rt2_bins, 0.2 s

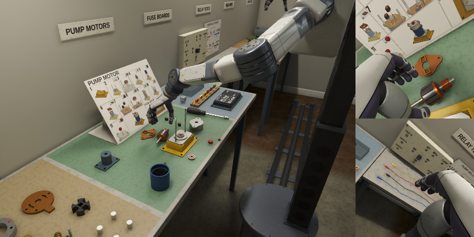R 305 -469 494, 0 0 -100, 100 0 0, 96, tips 15 -12 123, 21 106 124, 4 106 125, -13 107 122, -28 104 102. L 523 451 98, -11 0 -99, -98 -14 11, 56, tips 15 -12 124, 21 -83 126, 4 -82 125, -13 -83 121, -27 -85 109. Camera 5 1210 608, 44 -76 -48, -86 -51 0

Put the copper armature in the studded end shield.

0 128 128 128 128 128 128 0 128 128 128 128 128 128 128 128 128 128 128 128 128 128 128 129 128 113 126 130 132 107 128 128 128 128 128 128 128 128 128 128 128 128 128 128 128
